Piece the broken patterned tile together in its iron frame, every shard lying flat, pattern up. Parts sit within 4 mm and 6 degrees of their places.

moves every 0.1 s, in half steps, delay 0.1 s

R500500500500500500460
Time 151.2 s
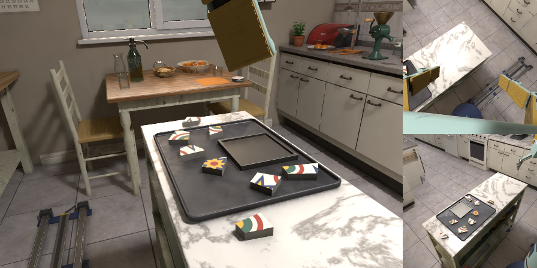C524 R499510277537592486454505411176e405338322

R505504510500496500460
R511512527501488503460
R521524552501476506460
R531536577502464508460
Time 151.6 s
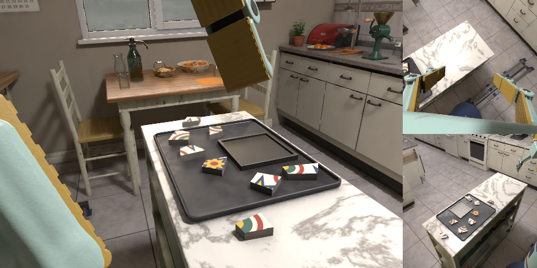C524 R502513285536593490465504406129e408339323

R539542594502456508460
R542544601502454508460
R541544603504454505460
R541542603505454503469
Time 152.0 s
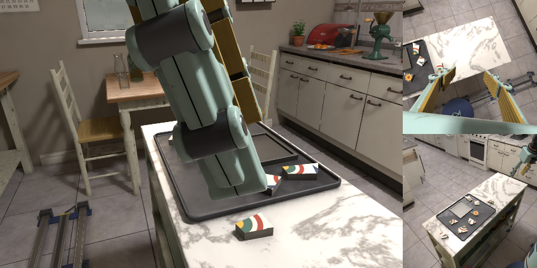C524 R508522302532595499492502400078e421343324

R541542603506452502500
R541540603506452502500
R542540601507454500500
R542542601508454498500
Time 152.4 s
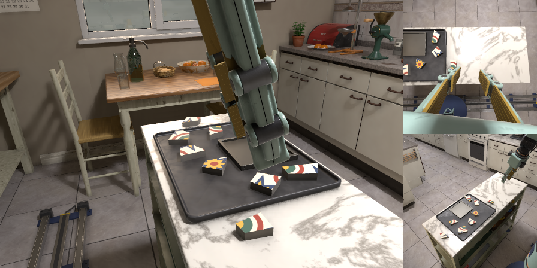C524 R516531323528595510524503403062e435348328

R542542601509454497500
R542542601508454495500
R540542600507456493500
R542542601508458491500
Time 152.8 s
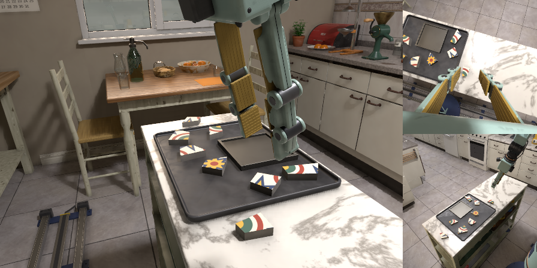C524 R524541344524595521553505415062e449356333

R543540599508458491500
R543542599508458488500
R539540594506460487500
R536538588506464487500
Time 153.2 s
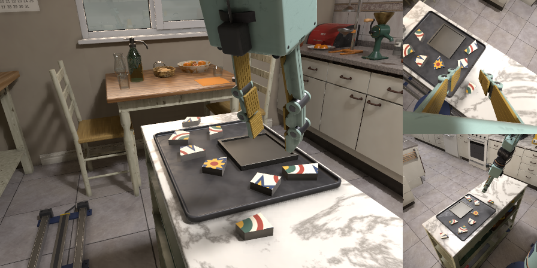C524 R531550364522593530576503435062e463365341

R531528570508472488500
R520518546507482490500
R511508524504490493500
hold
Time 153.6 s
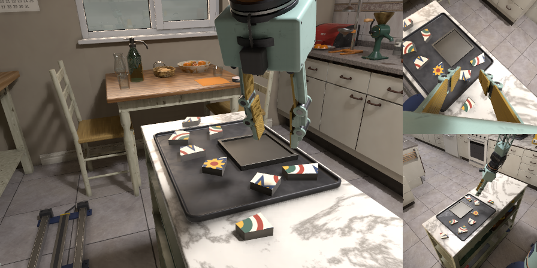C524 R535554375522591535585500447062e469370345

hold
hold
R500502500
R498520503
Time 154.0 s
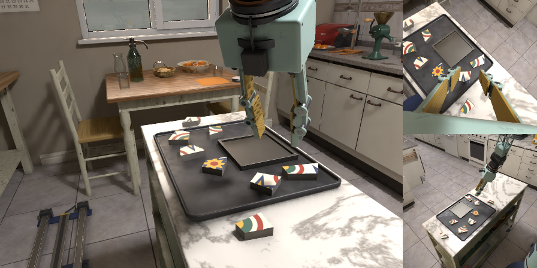C524 R536555376522591536585500447062e469370345

R493540507
R490566512
R487580513500502500500
R488568511
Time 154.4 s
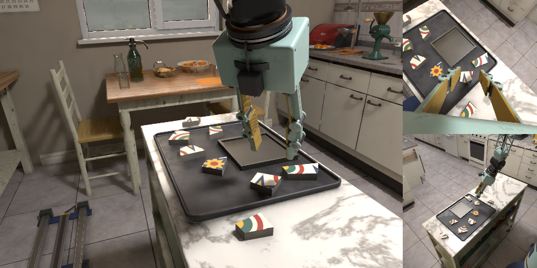C524 R534566378522591536585500447062e478378347

R491544506
R496518502
hold
hold
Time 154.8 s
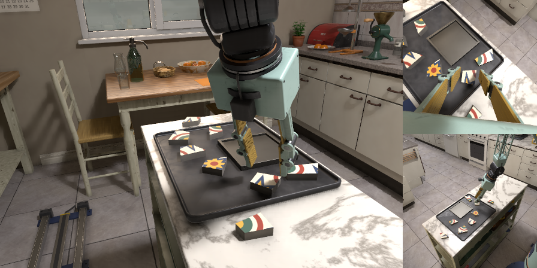C524 R533573378523591536584500446062e482382347

hold
R497518501
R496538499
R498542499
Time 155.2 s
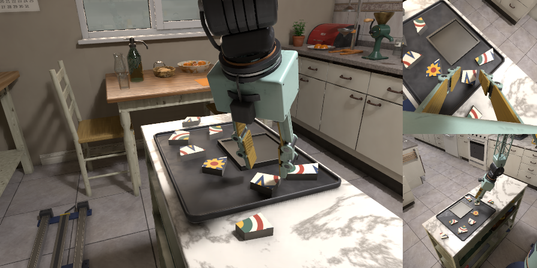C524 R532577378522591536584500446062e485385348

R501530498
R498516499
R500510500
hold
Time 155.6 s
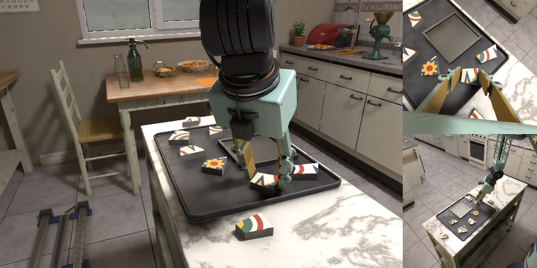C524 R532581378523591536584500446062e488389347

hold
hold
R500500500500502500482
hold
R500500500500500500500
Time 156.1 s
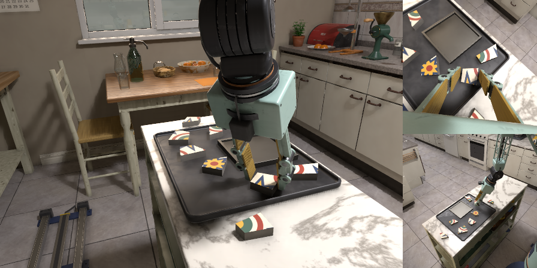C524 R533581378523591536584500446061e488389348

hold
hold
hold
R500500500500500500493
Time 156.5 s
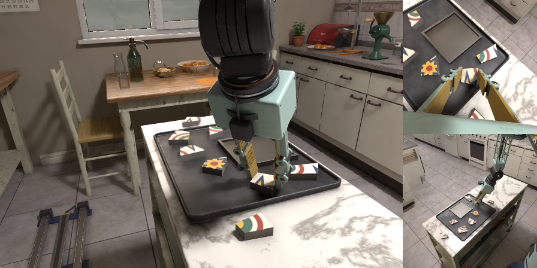C524 R532581378523591536584500446050e488389347

R500500500500500500504
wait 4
R500476500
R500452500500498500500
R499442502497490498500
R502454508493476496500
R505472515490458493500
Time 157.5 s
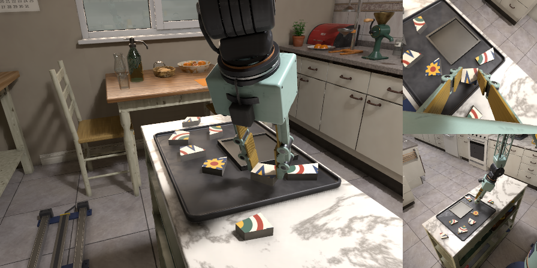C524 R533572379523591535587498450050e481381348

R505484518488442490500
R508494517484434487500
R507496519483432486500
R504494519483434486500
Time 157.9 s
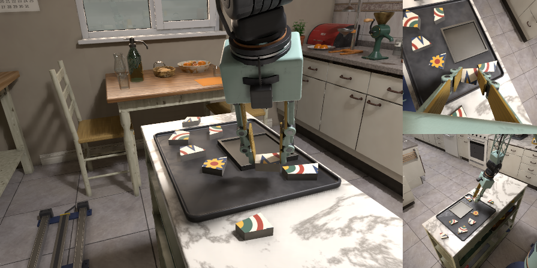C524 R534569383514593534599486496050e480380351

R506494520483434486500
R507496519480432487500
R507496519480430487500
R506498520480432487500
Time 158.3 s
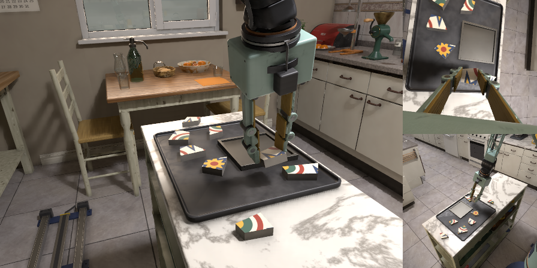C524 R535568387508596527587480546050e479380358

R506498520481432485500
R507498519480430487500
R507496519480430487500
R507498519479430489500
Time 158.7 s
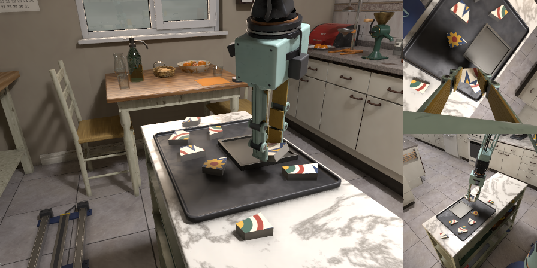C524 R536568390507598519556481580050e478379366

R504500519479430489500
R505500518479430489500
R507498519479432489500
R507498519479432489500
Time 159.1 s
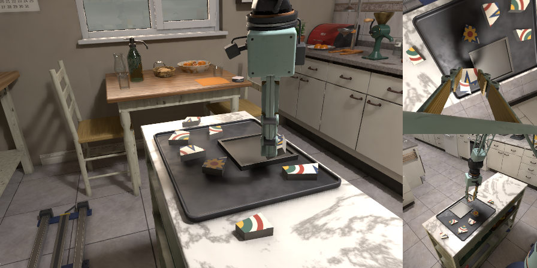C524 R537567394508599507502493600050e476380374

R506500520478432490500
R504500519478430490500
R507500519478430493500
R507500519478432493500
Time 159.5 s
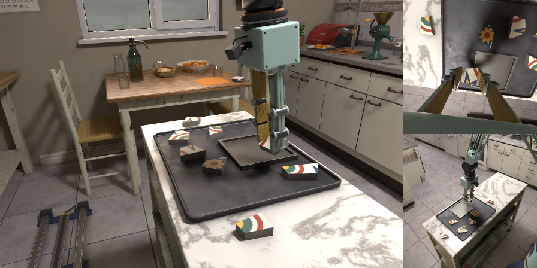C524 R538567398514599498453508588050e474380382

R507500519478432493500
R506502520478432493500
R505500518480432494500
R507502519479432496500
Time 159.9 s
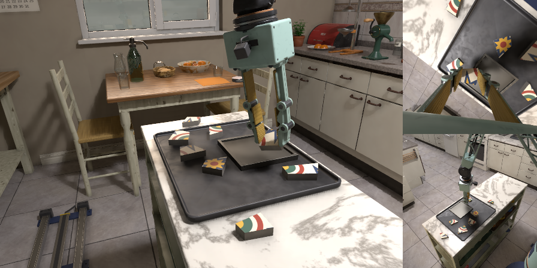C524 R540568402520598492418522553050e472381389

R507502519479434496500
R507502522479434496500
R507502519481434497500
R507502519481434497500
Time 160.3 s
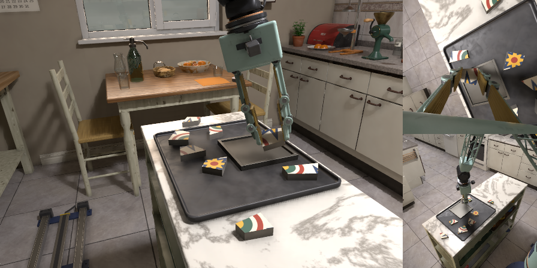C524 R541568406527596489405528511050e471382394

R507504519481436497500
R506504520481436497500
R507502519482436498500
R509502520482436498500
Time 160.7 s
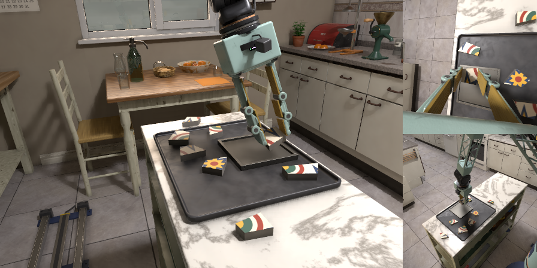C524 R542569410534594490412528462050e470383397

R506504520482436498500
R506504520482436498500
R506504520482438498500
R509504520482438498500
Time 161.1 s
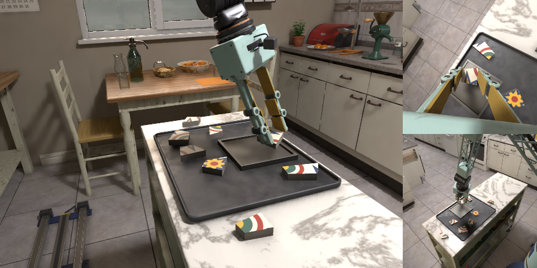C524 R543570414539592494443519420050e470384399

R509506520484438499500
R507506519484440499500
R507504519485440497500
R507504519485444497500
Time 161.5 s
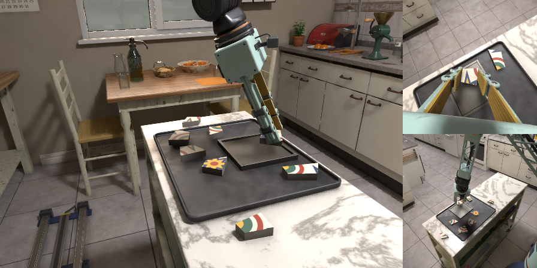C524 R545572418541591500478509403050e472385399

R505504518488450497500
R506504513491464499500
R503502509494476498500
hold
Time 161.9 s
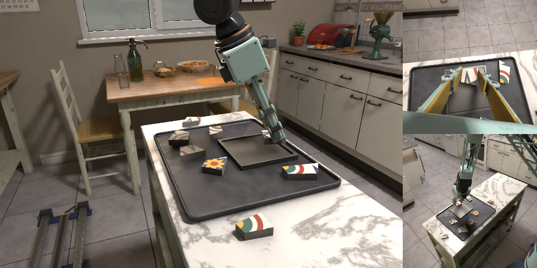C524 R546573421542591505510501400050e473386398

hold
R500500500
hold
R500500500500498500500
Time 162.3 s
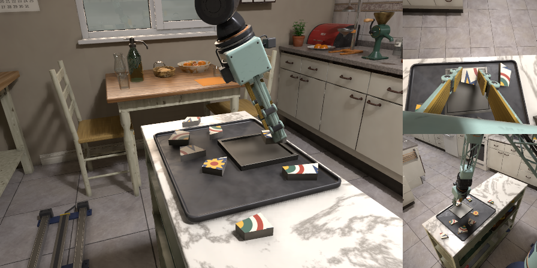C524 R546573421542591505513500401050e473386398

R500502500
R500506500
R500510500
R500510500
